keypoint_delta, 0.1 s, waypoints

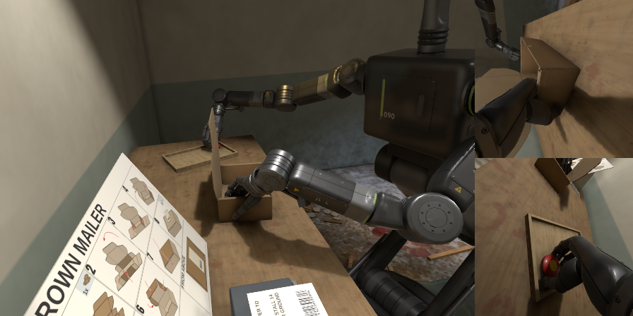R -129 455 1246, -21 98 2, -13 -1 -99, 45, tips 15 17 125, 20 78 125, 4 76 125, -12 69 122, -27 70 110. L -31 449 678, -63 78 -2, -9 -10 -99, 3, tips 19 -42 123, 21 -61 124, 4 -59 124, -12 -57 121, -27 -60 109. Base. Camera 1277, -2 39 92, 100 6 0

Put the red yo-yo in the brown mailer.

R499502500499499486503500516t501518497i500489499m500495499r500502500l500503500 L498503500501500505500499496t500474487i499519491m500505498r501503499l500500500 B500500500
